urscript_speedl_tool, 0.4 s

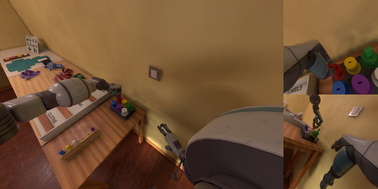R 151 670 262, -21 82 54, -30 -58 76, 119, tips 21 -14 152, 30 130 154, 6 130 154. L -215 616 614, 3 100 4, -51 5 -86, 2, tips 21 -42 153, 24 -72 155, 9 -56 79. Camera 743, 0 70 71, 100 0 0

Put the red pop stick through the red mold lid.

speedl(in_tool([0.000, 0.000, 0.000, 0.00, 0.00, 0.00]), a=5) # right
rq_move(0) # right
set_thumb([0.000, 0.000, 0.000]) # right
set_index([0.000, 0.000, 0.000]) # right
set_middle([0.000, 0.000, 0.000]) # right
speedl(in_tool([0.000, 0.000, 0.000, 0.00, 0.00, 0.00]), a=5) # left
rq_move(226) # left
set_thumb([0.000, 0.020, 0.000]) # left
set_index([-0.003, -0.022, -0.002]) # left
set_middle([0.000, 0.004, 0.016]) # left
